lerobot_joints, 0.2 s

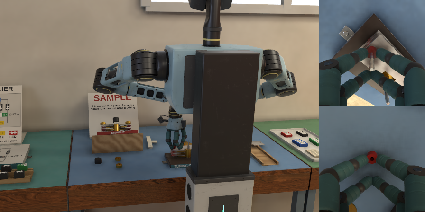R joints 56 47 -90 102 -115 68 43, 405 -170 16, -2 9 -100, -96 -26 0, 10, tips 18 -12 130, 19 14 130, -19 7 128, -19 -6 128. L joints 69 33 -106 123 -118 74 50, 277 55 70, -6 -6 -100, 71 -71 0, 10, tips 19 13 131, 19 -13 131, -19 -7 128, -19 5 128. Torso joints 757. Base. Camera -1187 435 666, 95 -19 -26, -19 -98 2
{"right_j1.pos": 55.9, "right_j2.pos": 47.4, "right_j3.pos": -89.7, "right_j4.pos": 101.8, "right_j5.pos": -115.0, "right_j6.pos": 67.6, "right_j7.pos": 42.6, "right_grip.pos": 9, "right_thumb_x.pos": 18.4, "right_thumb_y.pos": -12.5, "right_thumb_z.pos": 130.2, "right_index_x.pos": 18.6, "right_index_y.pos": 13.7, "right_index_z.pos": 130.1, "right_middle_x.pos": -18.6, "right_middle_y.pos": 6.6, "right_middle_z.pos": 128.5, "right_ring_x.pos": -18.6, "right_ring_y.pos": -5.7, "right_ring_z.pos": 128.5, "left_j1.pos": 68.8, "left_j2.pos": 33.3, "left_j3.pos": -106.0, "left_j4.pos": 123.4, "left_j5.pos": -117.5, "left_j6.pos": 74.3, "left_j7.pos": 50.1, "left_grip.pos": 9, "left_thumb_x.pos": 18.6, "left_thumb_y.pos": 13.0, "left_thumb_z.pos": 130.9, "left_index_x.pos": 18.6, "left_index_y.pos": -13.1, "left_index_z.pos": 131.1, "left_middle_x.pos": -18.6, "left_middle_y.pos": -7.5, "left_middle_z.pos": 128.4, "left_ring_x.pos": -18.6, "left_ring_y.pos": 5.0, "left_ring_z.pos": 128.3, "t1.pos": 757.0, "forward.pos": 0.0, "left.pos": 0.0, "turn_left.pos": 0.0}

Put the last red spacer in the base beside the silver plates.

{"right_j1.pos": 55.8, "right_j2.pos": 47.4, "right_j3.pos": -89.7, "right_j4.pos": 101.7, "right_j5.pos": -115.0, "right_j6.pos": 67.5, "right_j7.pos": 42.5, "right_grip.pos": 0, "right_thumb_x.pos": 18.4, "right_thumb_y.pos": -5.6, "right_thumb_z.pos": 127.8, "right_index_x.pos": 18.6, "right_index_y.pos": 1.8, "right_index_z.pos": 125.6, "right_middle_x.pos": -18.6, "right_middle_y.pos": 0.0, "right_middle_z.pos": 125.3, "right_ring_x.pos": -18.6, "right_ring_y.pos": 0.7, "right_ring_z.pos": 125.7, "left_j1.pos": 68.8, "left_j2.pos": 33.2, "left_j3.pos": -105.9, "left_j4.pos": 123.4, "left_j5.pos": -117.4, "left_j6.pos": 74.4, "left_j7.pos": 50.2, "left_grip.pos": 0, "left_thumb_x.pos": 18.6, "left_thumb_y.pos": 12.5, "left_thumb_z.pos": 130.3, "left_index_x.pos": 18.6, "left_index_y.pos": -12.1, "left_index_z.pos": 130.6, "left_middle_x.pos": -18.6, "left_middle_y.pos": -7.5, "left_middle_z.pos": 127.9, "left_ring_x.pos": -18.6, "left_ring_y.pos": 5.0, "left_ring_z.pos": 127.8, "t1.pos": 757.0, "forward.pos": -0.2, "left.pos": 0.0, "turn_left.pos": 0.0}
